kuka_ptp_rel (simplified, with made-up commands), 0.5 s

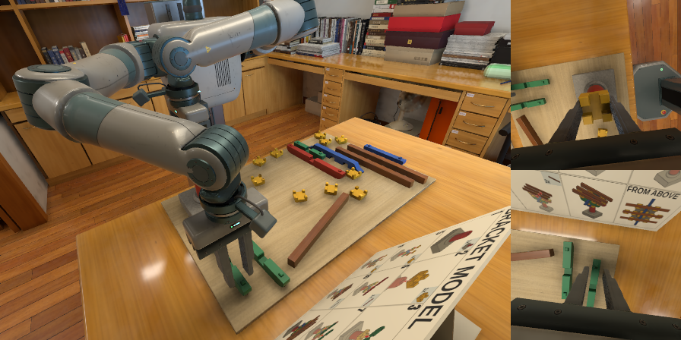R joints 94 34 -103 67 -83 81 -147, 747 -301 799, 0 1 -100, -1 -100 -1, 30. L joints 104 -15 -97 79 105 -82 1, 486 -242 888, 0 0 -100, -100 3 0, 56. Torso joints 578. Base. Camera 1012 -413 1223, -70 45 -56, 58 81 -7

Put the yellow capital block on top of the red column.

R: PTP_REL {A1 -2.16, A2 -0.26, A3 -0.19, A4 -0.49, A5 -1.00, A6 -1.95, A7 -0.04}
L: PTP_REL {A1 -0.83, A2 -0.12, A3 -0.53, A4 0.03, A5 -0.72, A6 0.50, A7 0.13}
L: GRIP(49.7)
